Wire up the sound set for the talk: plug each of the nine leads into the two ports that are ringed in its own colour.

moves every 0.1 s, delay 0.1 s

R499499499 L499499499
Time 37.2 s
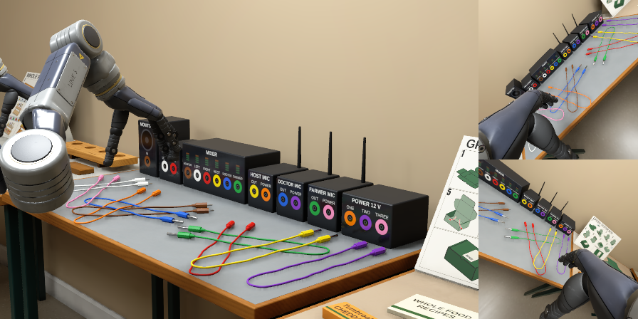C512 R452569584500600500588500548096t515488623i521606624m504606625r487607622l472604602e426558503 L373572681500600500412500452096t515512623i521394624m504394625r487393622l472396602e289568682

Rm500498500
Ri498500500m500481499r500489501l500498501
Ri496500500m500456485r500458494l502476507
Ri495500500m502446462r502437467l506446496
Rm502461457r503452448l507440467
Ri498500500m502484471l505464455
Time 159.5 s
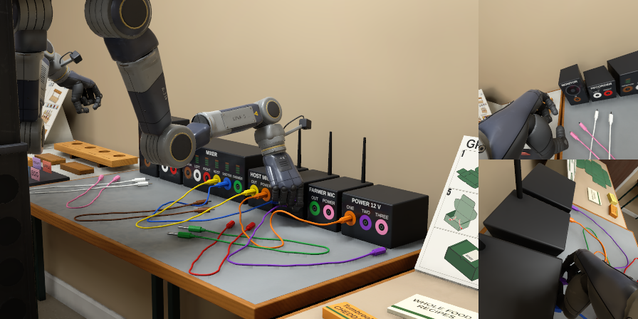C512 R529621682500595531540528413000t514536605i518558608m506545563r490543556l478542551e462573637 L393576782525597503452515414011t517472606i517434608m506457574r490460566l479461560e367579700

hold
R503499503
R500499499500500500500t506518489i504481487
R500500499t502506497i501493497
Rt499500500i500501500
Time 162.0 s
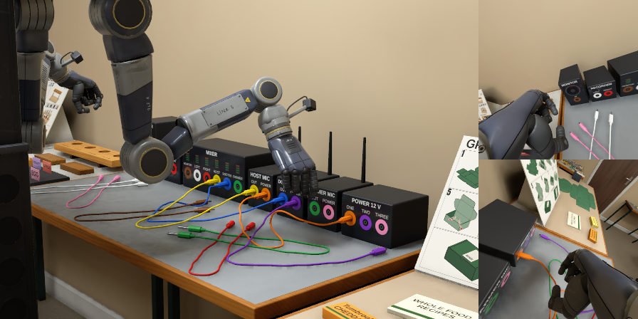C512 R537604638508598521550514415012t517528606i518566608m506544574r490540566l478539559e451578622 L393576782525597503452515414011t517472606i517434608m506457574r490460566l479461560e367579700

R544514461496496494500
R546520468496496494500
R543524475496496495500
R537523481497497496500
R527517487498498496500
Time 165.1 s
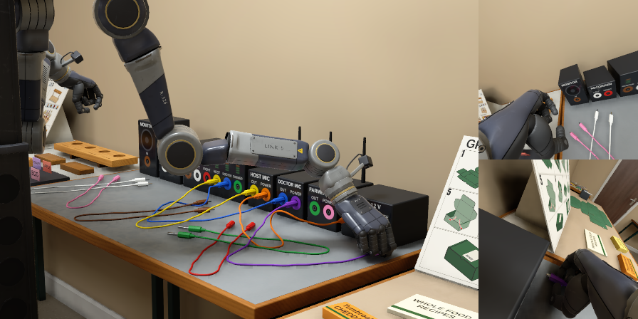C512 R571630619518598513558500419004t517532607i518558609m506544574r490540566l478539559e467573624 L393576782525597503452515414011t517472606i517434608m506457574r490460566l479461560e367579700

Rt503518489i504483488m500500497r500500497l501500497
Rt504524485i505479484m500500497
R500497500t503522486m500500497r500500497l501500497
R500494500t503524486i505478485m500500497r500500497
R499487499m500500497l501501498
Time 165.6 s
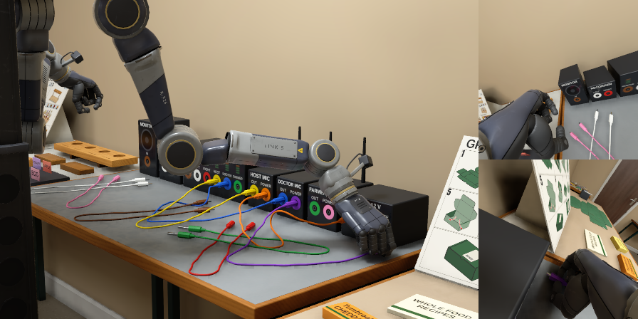C512 R571629620518598513558500419000t518535605i519557607m507544569r490540562l479539555e467573624 L393576782525597503452515414011t517472606i517434608m506457574r490460566l479461560e367579700

R498481499i505477484m500500497r500500497l500500498
R493477501502500502500
R487476503504499503500t503523484i506477482m500500497r500501497l500500498
R477479506507497506500
R468485509510496508500m500500497r500501498l500501499
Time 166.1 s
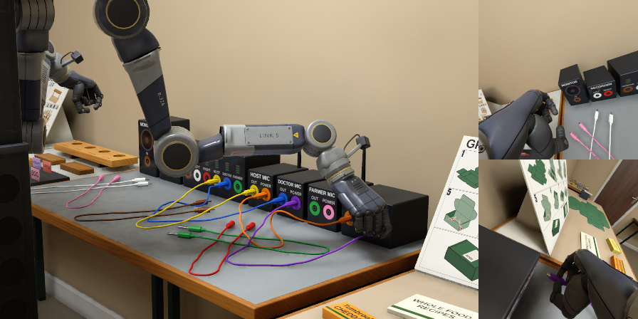C512 R565618621513597519559507420000t518535606i519557608m507544565r490540558l479539552e464575624 L393576782525597503452515414011t517472606i517434608m506457574r490460566l479461560e367579700

R465491511511496509500
R467496511511497509500
R475498508508498508500m500501499r500501499l500501499
R484499505505498505500
hold
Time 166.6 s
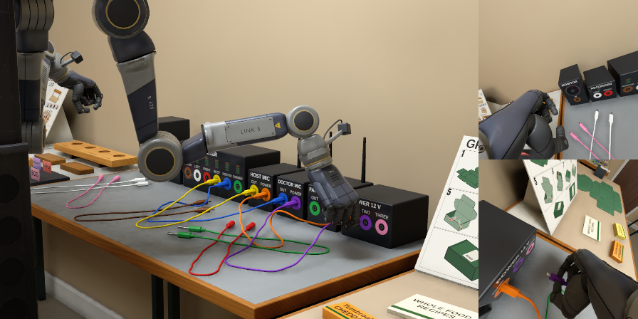C512 R550615627499594535561528426000t518535606i519557608m507545563r490542557l478541551e457577623 L393576782525597503452515414011t517472606i517434608m506457574r490460566l479461560e367579700

R498500500501500501500r499502499l500501500
hold
hold
R503502503
R507504507
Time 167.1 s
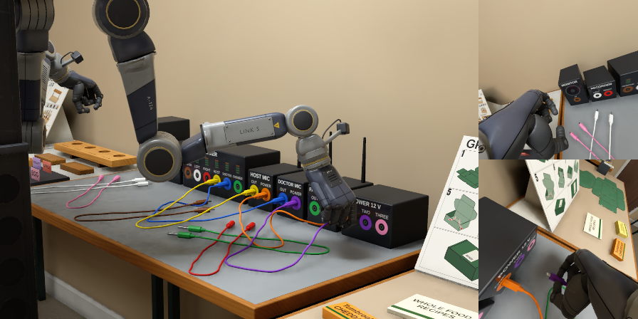C512 R550616628498594535561529426000t518535606i518557608m507545562r490543556l478542551e458577623 L393576782525597503452515414011t517472606i517434608m506457574r490460566l479461560e367579700

R513507511500501501500
R518510515500502501500
R519509516
R516507514500501500500
R511503509
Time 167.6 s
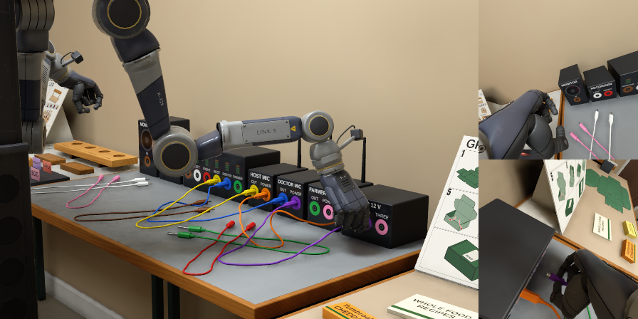C512 R559620635498593535559530425000t518535606i518557608m507545562r490543556l478542551e466574626 L393576783525597503452515414011t517472606i517434608m506457574r490460566l479461560e367579700

R506500504e508497499
R504499503
R504499503500501500500
R504499505500504500500
R504499505499507501500
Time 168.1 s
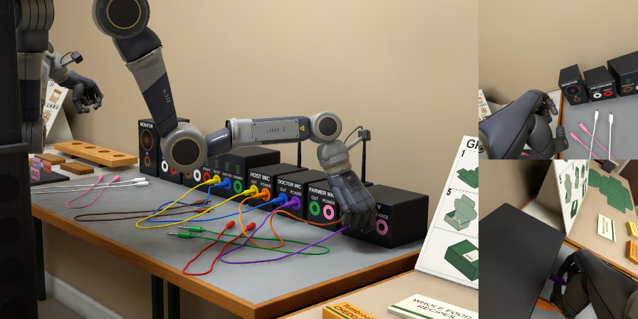C512 R562621638498594535557530423001t518535606i519557608m507545562r490543556l478542551e470572627 L393576782525597503452515414011t517472606i517434608m506457574r490460566l479461560e367579700

R504498505498508502500
R505498506498508502500
R506498507499508502500
R507498508499508501500
R508498509499506501500
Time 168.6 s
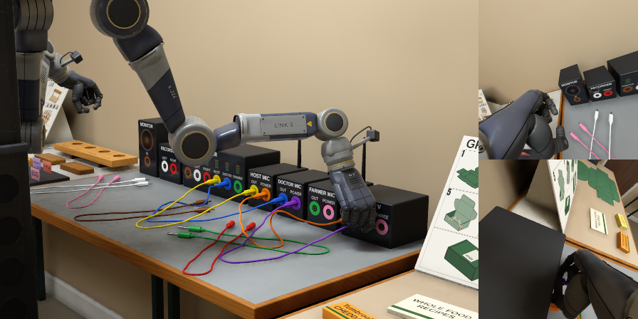C512 R563621639500595532542529414000t515536605i518557608m507545562r490543556l478542551e475569630 L393576782525597503452515414011t517472606i517434608m506457574r490460566l479461560e367579700

R509498510499504500500
R508497509
R506497508500500499500
hold
hold
R502498504501499500500 L501503501500496500500
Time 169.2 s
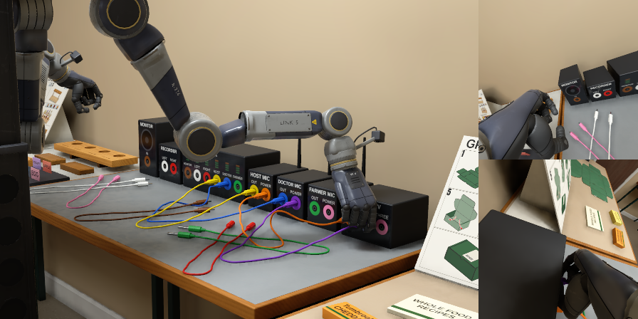C512 R564621640500595531538529412000t513536605i518557608m507545562r490543556l478542551e477568631 L393576782525597503452515414011t517472606i517434608m506457574r490460566l479461560e367579700

R500499500501500500500t505517490i504481487 L501506502499491500500
R499499500t502506497i502493497 L501511502499485500500
Rt500499500i500500501 L500516502498478501500
R499497501t499498500i499501500 L500520502498471501500
R498494500t499496501i499502499 L500522503498467500500
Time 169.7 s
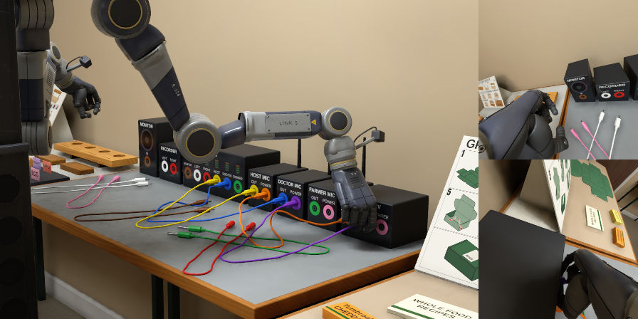C512 R564620640500595532538529412002t513535605i519559609m507545562r490543556l478542551e476568630 L393582783523597507478512403012t517472606i517434608m506457574r490460566l479461560e376578690

R495488497t500496500i500502499 L501523503498466500500
R491482493t502495500i499506498m500499505r500499502l500500502 L501523503498466500500
R486478488499499500500t503496500i499506498m500499506r500498506l501498505 L500523503498466499500
R482475483498496499500t503497501i499504500m500500506r500499504l501497504 L500524503498466499500
R479473477497491498500i500500501m500500506r501497504l501498504 L500524504498465499500
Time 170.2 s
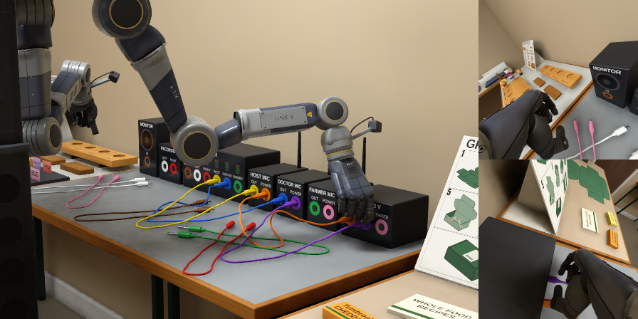C512 R560612636500595531539529413012t515529606i517567607m507544568r490541560l478540555e472571628 L394595785516597515540507409012t517472606i517434608m506457574r490460566l479461560e378577683

R478471472495485496500i500499500m500500505r500498504l500500503 L500523504498465498500
R479470470493478494500t501500500m500499504 L500523504499465498500
R481470468493473492500r500500502l500500502 L500523504499465498500
R484469468493471490500r500501502 L500523504499465498500
R486469469494470489500 L501522504499466497500
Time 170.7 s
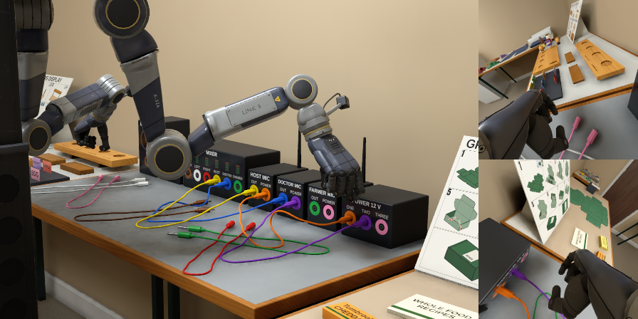C512 R549596620501598521571514431012t517528606i517566607m507543574r490539565l478539559e457577621 L395608788507598520587504451012t517472606i517434608m506457574r490460566l479461560e365578709

R488469470495469488500 L502519504500469497500
R490470471496469488500 L502516503500474498500
R492473475497472489500 L501511501500481498500
R494477479499476490500 L500507500500488499500
R495483486500483493500
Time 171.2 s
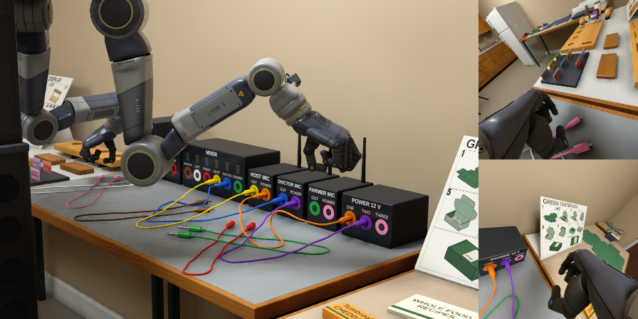C512 R544581605513598517597491478012t517528606i517566607m507543574r490540566l478539559e452578617 L396617790500597522600501497012t517472606i517434608m506457574r490460566l479461560e368574723

R497489491500489496500 L499501500500499499500
R498495496500494498500
hold
R499500500
hold
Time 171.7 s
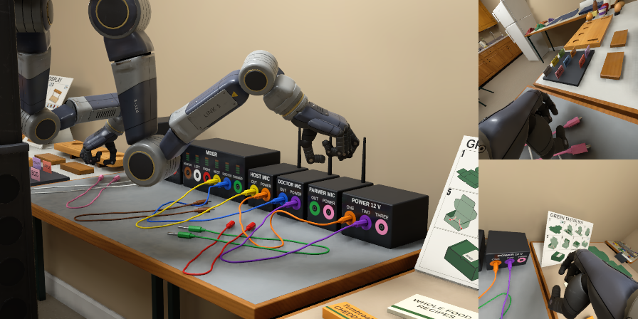C512 R544577602516597519599485493012t517528606i517566607m507543574r490540566l478539559e454578617 L396618790500598522600500499012t517472606i517434608m506457574r490460566l479461560e368574723

L499500500
L499503502
L499507504
L499513508500501500500
L499517510500502500500
L499517508
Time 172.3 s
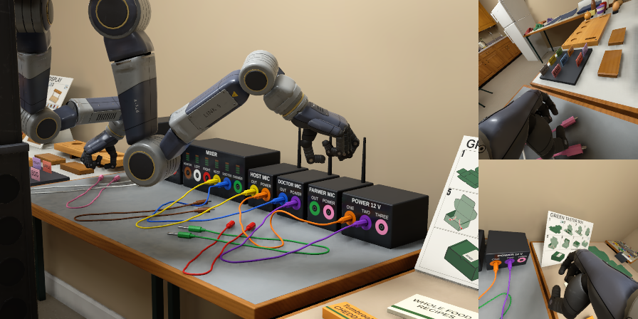C512 R544577602516597519599486492012t517528606i517566607m507543574r490540566l478539559e454578617 L395623793500598522600500498012t517472606i517434608m506457574r490460566l479461560e369574725

L499515505500501500500
L499513502
L499510500e499498504
L499507500e499498504
L500505499t500496500i500504500
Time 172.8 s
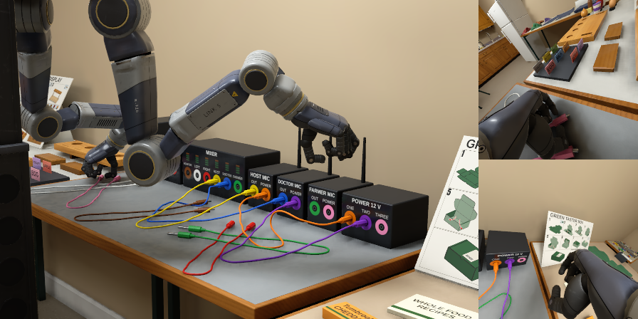C512 R543577602516597519599486492012t517528606i517566607m507543574r490540566l478539559e454578617 L395629794501598522600500497011t518472606i517434608m506457574r490460566l479461560e369573727

L500502500t500495500i501505500
Li501505500
Li501505500
L499499499t500499500i500505500
Lt500499500i500503500
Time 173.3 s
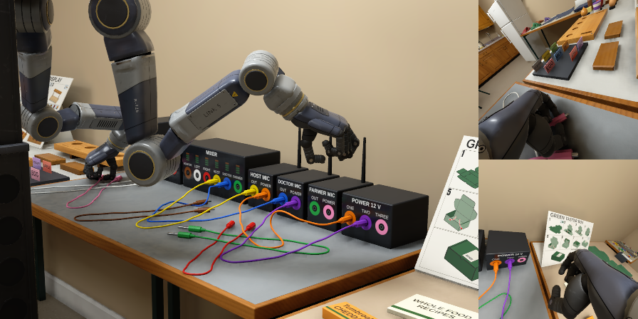C512 R544577602516597519599486492012t517528606i517566607m507543574r490540566l478539559e454578617 L395630795500598522600500497003t518467607i518441608m506457574r490460566l479461560e369573727

Lt501493496i502508495m500500499r500500499l500500499
Lt502483490i504516489m500500497r500500497l501500497
Lt503477484i505522483
L499497500t503478486i505520485m500500497r500500497l501499497
L499493499t503477486i505522485m500500497r500500497
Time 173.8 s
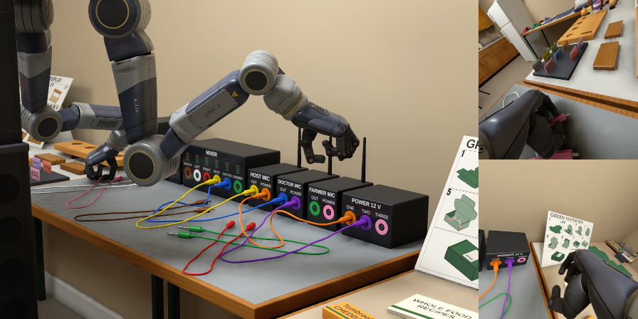C512 R544577602516597519599486492012t517528606i517566607m507543574r490540566l478539559e454578617 L395630795500598522600500497000t518464605i519442607m506457571r490460563l479460556e369573727

L499486499m500500497r500500497l500500498
L500478498t503478485i505523484m500500497r500500497l500500498
L501469495500502500500
L501462489500505499500m500500497r500499497l500499498
L503455481500508498500
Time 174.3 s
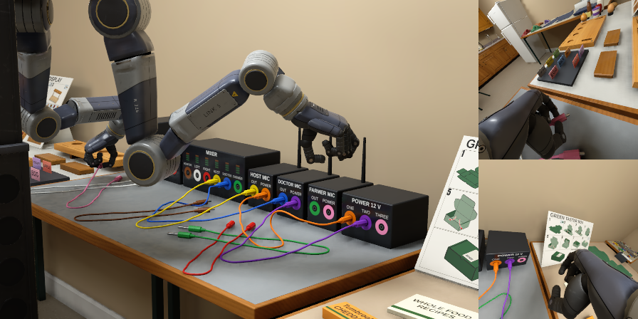C512 R544577602516597519599486492012t517528606i517566607m507543574r490540566l478539559e454578617 L396616792502598522600499493000t518464605i519442608m506457566r490460559l479460553e368574724

L505454476499509498500i505523483m500500497l500499498
L504463479499508498500m500499498r500499499e504506485
L503475485500507499500e514507480
L503481487500506499500e520507477
L502482487500505499500m500499499r499499499e520505478
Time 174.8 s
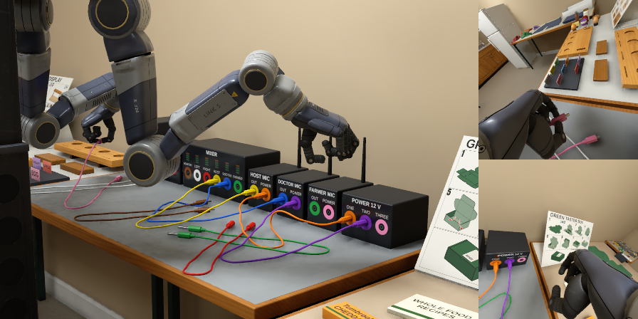C512 R544577602516597519599486492012t517528606i517566607m507543574r490540566l478539559e454578617 L399598782508598520598496479000t518464605i519442608m506456563r490458557l478459551e372577714

L501482487500505499500e519503480
L501482488500505500500e519501482
L501482489500504500500e519500484
L501483489499504499500e518500486
L501484488499504499500e517500486
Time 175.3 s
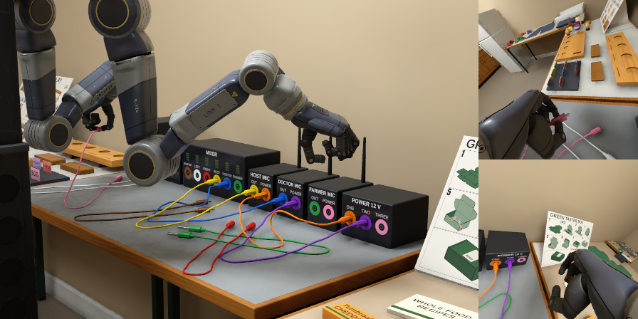C512 R544577602516597519599486492012t517528606i517566607m507543574r490540566l478539559e454578617 L400588776512598519595494470000t518464605i519442608m506455563r490458556l478459551e381578704

L502483488500505499500e517499487
L502483489500505499500e518498487
L503482486499505499500e521496485
L506479481499506499500e526493481
L509477477499506499500e528492478
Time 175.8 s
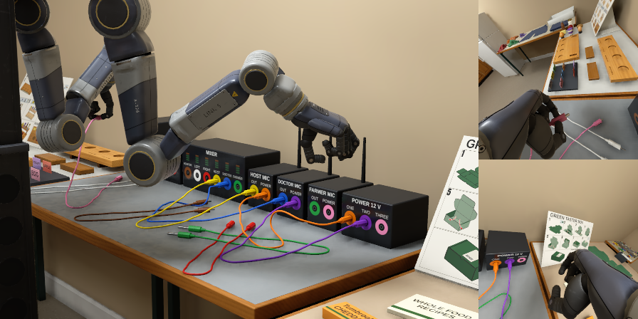C512 R544577602516597519599485492012t517528606i517566607m507543574r490540566l478539559e454578617 L402578768515597517592492461000t518464605i519442608m506455563r490458556l478459551e392576696

L513478471499506499500e527490473
L520481463499507498500e525486464
L526484455499507498500e521483455
L531488451499506499500e514480448
L534491450499505499500e509474444
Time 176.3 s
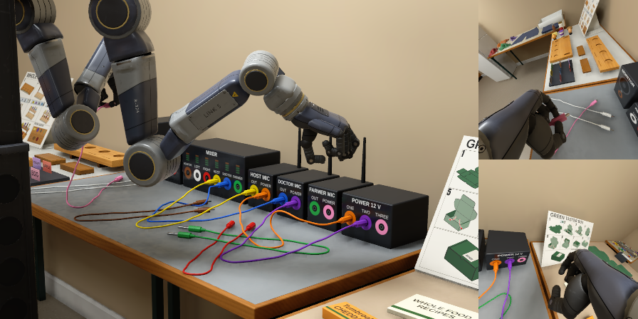C512 R544577602516597519599486492012t517528606i517566607m507543574r490540566l478539559e454578617 L414568747520597513586489450000t518464605i519442608m506455563r490458556l478459551e403569674

L535492450498505498500e505467440
L535492450498506498500e500460439
L534492451499506498500e495454442
L534492451499505498500e491450447
L534492450498505498500e488455459
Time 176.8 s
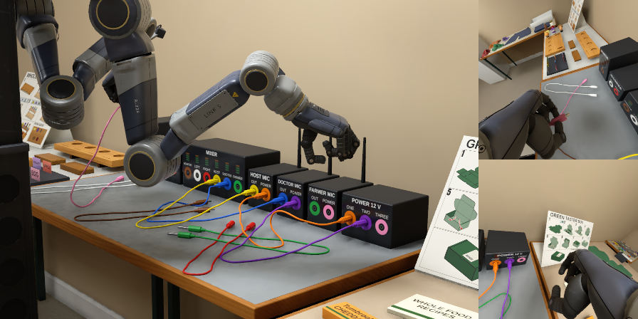C512 R544577602516597519599486492012t517528606i517566607m507543574r490540566l478539559e454578617 L433564720524597509580486442000t518464605i519442608m506455563r490458556l478459551e401546643

L534492450498505498500e488470475
L534492451499505498500e491486488
L534491451498506498500e496497496
L534491451498506499500e502499500
L533492452498505498500e505494499
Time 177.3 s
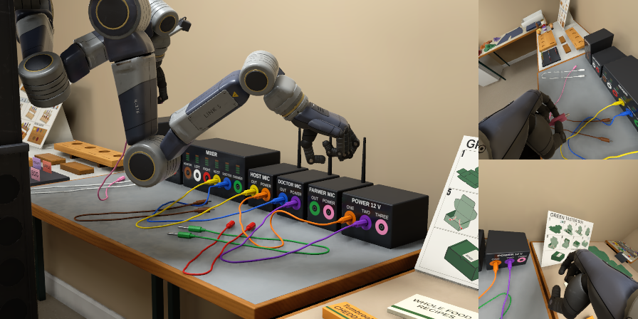C512 R544577602516597519599486492012t517528606i517566607m507543574r490540566l478539559e454578617 L452560692527596504574483435000t518464605i519442608m506455563r490458556l478459551e397538636

L531492455497506498500e505488496
L526493462496507497500e505488496
L517494475495507496500e502494498
L507496488495507495500e499500500
L500498499495506496500e498505501
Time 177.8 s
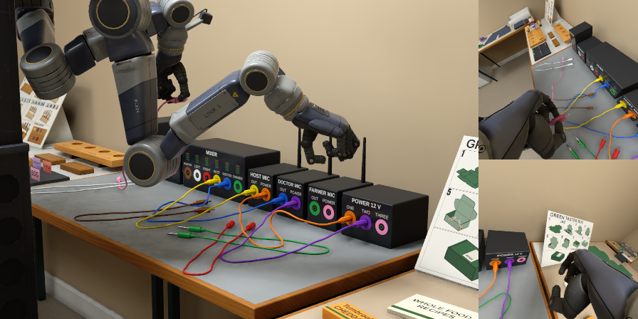C512 R544577602516597519599486492012t517528606i517566607m507543574r490540566l478539559e454577617 L465556674532595495564475428000t518464605i519442608m506455563r490458556l478459551e399534634

L496499504496504497500
L496499504498502498500
hold
hold
hold
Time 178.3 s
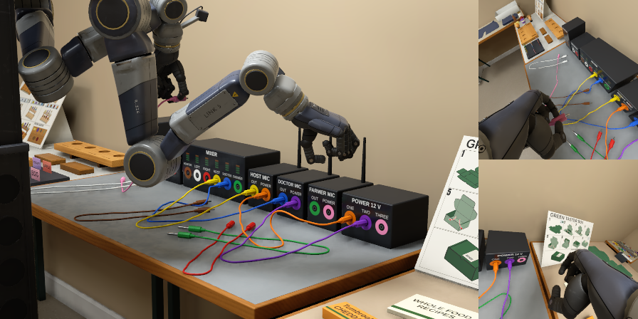C512 R544577602516597519599486492012t517528606i517566607m507543574r490540566l478539559e454578617 L464556675535593490561470426000t518464605i519442608m506455563r490458556l478459551e398536635

hold
L498500501
L498501501
hold
hold
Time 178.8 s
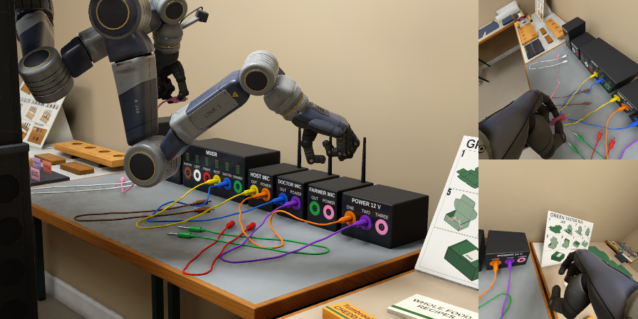C512 R544577602516597519599486492012t517528606i517566607m507543574r490540566l478539559e454578617 L464556675534593491561470426000t518464605i519442608m506455563r490458556l478459551e398536635

L498499500
hold
hold
B500498500
B500492500
B500483500
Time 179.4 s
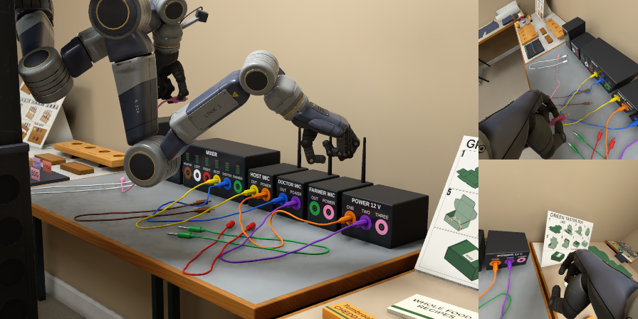C512 R544576601516597519599485492012t517528606i517566607m507543574r490540566l478539559e455578616 L464556675535593490561470427000t518464605i519442608m506455563r490458556l478459551e399536634

B500473500
L501500497t503478486i506523482r500499499 B499463499
B499455499
B499450500
B500446500
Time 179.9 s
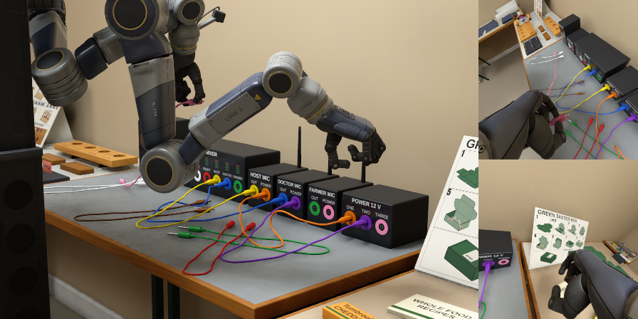C512 R557577584516597519599486492012t517528606i517566607m507543574r490540566l478539559e468578599 L478556658535593490561470426000t518464606i518442607m506455563r490457556l478459551e412536618

B500444499
B499445499
B499447500
B499450500
L497499501500500500500 B500456500
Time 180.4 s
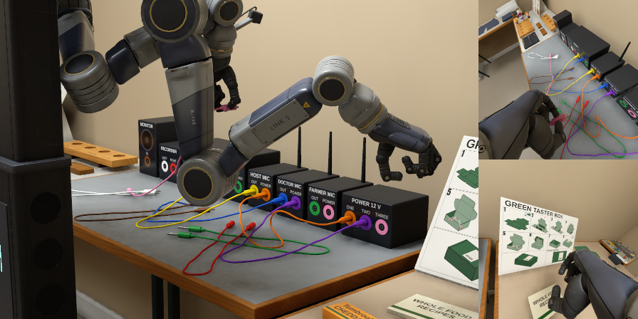C512 R576577561516597519599486492012t517528606i517566607m507543574r490540566l478539559e486578576 L496556635534593491561470426000t518464605i518442607m506455563r490457556l478459551e430536595

B500463500
B500472500
B500481499
hold
hold
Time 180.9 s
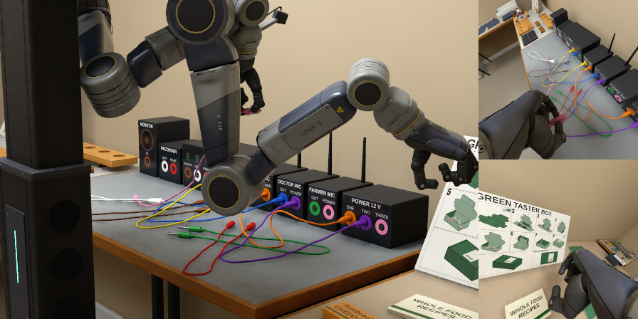C512 R585577550516597519599486492012t517528606i517566607m507543574r490540566l478539559e495578566 L505556624534594491561471426000t518464605i518442607m506455563r490457556l478459551e439536584

hold
hold
hold
hold
hold
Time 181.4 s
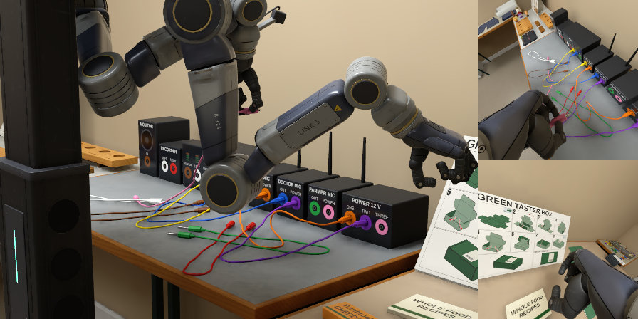C512 R584577551516597519599486492012t517528606i517566607m507543574r490540566l478539559e495578566 L505556625534594491561470426000t518464605i518442607m506455563r490457556l478459551e439536584

hold
hold
hold
hold
hold
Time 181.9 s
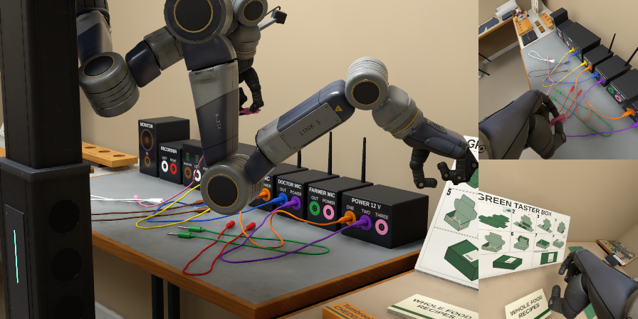C512 R584577551516597519599486492012t517528606i517566607m507543574r490540566l478539559e495578566 L505556625534593490561470426000t518464605i518442607m506455563r490457556l478459551e439536584

L501504502
L504511504
L508521508
L513529512
L516537515
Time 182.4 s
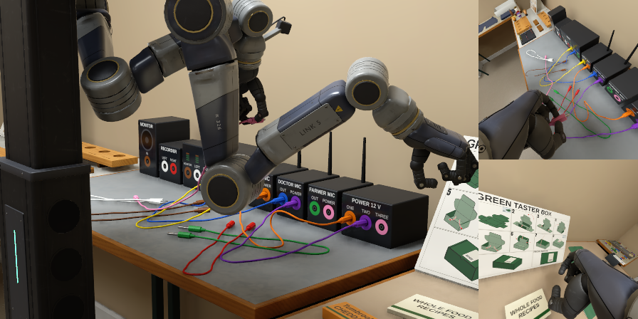C512 R584577551516597519599486492012t517528606i517566607m507543574r490540566l478539559e495578566 L509565628534594491561470426000t518464605i518442607m506455563r490457556l478459551e440540587

L519542517e509512512
L520543517
L519543517
L519544517
L519544517
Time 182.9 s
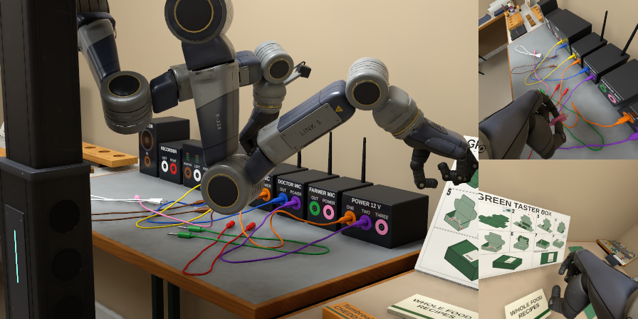C512 R584577551516597519599486492012t517528606i517566607m507543574r490540566l478539559e495578566 L520589637534594491561471426000t518464605i518442607m506455563r490457556l478459551e447547595

L519544517
L519543517e517505518
L517538515
L515532513
L510522510
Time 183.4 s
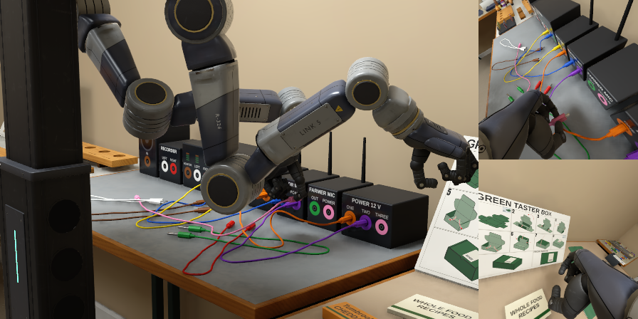C512 R584577551516597519599486492012t517528606i517566607m507543574r490540566l478539559e494578566 L531611645534594490561471426000t518464605i518442607m506455563r490457556l478459551e455550605

L505513506
L502505502
L500501500
hold
hold
hold
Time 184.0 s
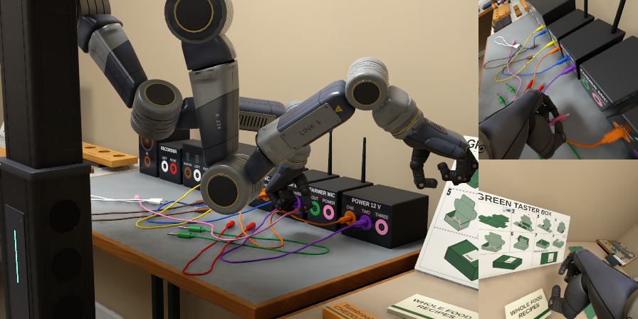C512 R584577551516597519599486492012t517528606i517566607m507543574r490540566l478539559e494578566 L533615647534593490561470426000t518464605i518442607m506455563r490457556l478459551e457551608

hold
hold
L499498500
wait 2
Li506524481
L499500501
L501501503
L504503506
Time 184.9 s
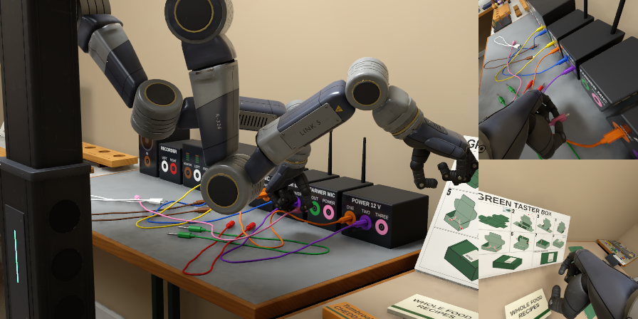C512 R584577551516597519599486492012t517528606i517566607m507543574r490540566l478539559e495578566 L533615647534593491561470426000t518464605i518443607m506455563r490457556l478459551e458550608

L509505510501500499500
L513507513
L514508515
L514508515500501499500
L512506513
